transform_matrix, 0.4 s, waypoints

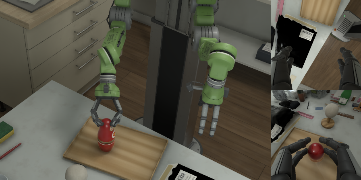R 510 75 148, 56 43 -70, 61 -79 0, 20, tips 18 -20 144, 18 16 143, -18 29 146, -18 -29 146. L 355 391 259, 5 -2 -100, -86 -50 -4, 126, tips 18 74 147, 18 -74 147, -18 -74 147, -18 74 147. Base. Camera 1352 777 1247, -63 -43 -65, -60 80 5
right matrix: 0.559 0.609 0.563 0.510 0.427 -0.793 0.434 0.075 0.711 -0.003 -0.703 0.148; gripper: 0.020; thumb: 0.018 -0.020 0.144; index: 0.018 0.016 0.143; middle: -0.018 0.029 0.146; ring: -0.018 -0.029 0.146
left matrix: 0.499 -0.865 0.054 0.355 -0.865 -0.501 -0.017 0.391 0.041 -0.039 -0.998 0.259; gripper: 0.126; thumb: 0.018 0.074 0.147; index: 0.018 -0.074 0.147; middle: -0.018 -0.074 0.147; ring: -0.018 0.074 0.147
base: 0.000 0.000 0.000

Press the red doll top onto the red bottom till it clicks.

right matrix: 0.558 0.609 0.563 0.510 0.427 -0.793 0.434 0.076 0.711 -0.002 -0.703 0.136; middle: -0.018 0.015 0.143; ring: -0.018 -0.016 0.143
left matrix: 0.499 -0.865 0.054 0.355 -0.865 -0.501 -0.017 0.391 0.041 -0.038 -0.998 0.259
